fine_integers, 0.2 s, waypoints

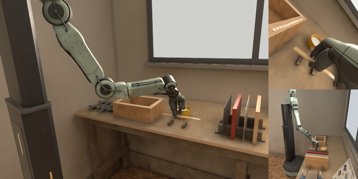R 632 -252 68, 2 -8 -100, 96 27 0, 10, tips 19 38 149, 30 67 150, 7 67 149, -14 52 67. Base. Camera -381 -963 580, 66 70 -27, 72 -69 -6
63205,-25181,6770,18588,24498,-785,996,1894,3780,14852,2997,6720,14969,672,6652,14911,-1365,5158,6713,0,0,0

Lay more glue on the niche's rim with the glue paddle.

63115,-25146,5356,18541,24652,-553,0,2313,6596,13843,2802,5528,14506,651,5228,14149,-1363,5134,6680,1,0,0
